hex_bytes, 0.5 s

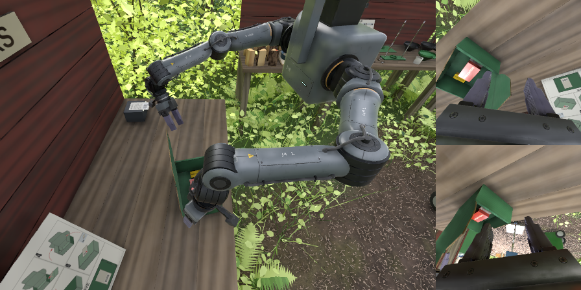R -181 663 776, 41 83 -38, 32 26 91, 58. L -53 626 309, -23 96 16, -67 -4 -74, 61. Base. Camera 855, 1 72 70, 100 -2 0

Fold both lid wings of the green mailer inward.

85E648815AB5747EAD6BC64E8728D29A37FFBD36CB800800800
